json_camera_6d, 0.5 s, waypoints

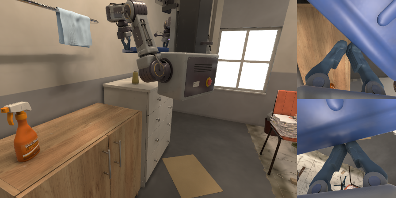R 121 -370 1159, -16 96 23, -35 -28 89, 0. L -131 -314 938, 13 87 47, 78 20 -60, 0. Base. Camera 1204, 3 -96 -28
{"right": {"position": [0.121, -0.370, 1.159], "rotation": [-0.923, -0.058, -0.380, -0.351, -0.276, 0.895], "gripper": 0.000}, "left": {"position": [-0.131, -0.314, 0.938], "rotation": [0.617, -0.442, 0.651, 0.775, 0.202, -0.598], "gripper": 0.000}, "base": [0.000, 0.000, 0.000]}

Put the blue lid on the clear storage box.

{"right": {"position": [0.118, -0.370, 1.156], "rotation": [-0.920, -0.063, -0.387, -0.357, -0.272, 0.894], "gripper": 0.000}, "left": {"position": [-0.127, -0.315, 0.942], "rotation": [0.615, -0.451, 0.647, 0.776, 0.202, -0.597], "gripper": 0.000}, "base": [0.054, -0.145, 0.088]}
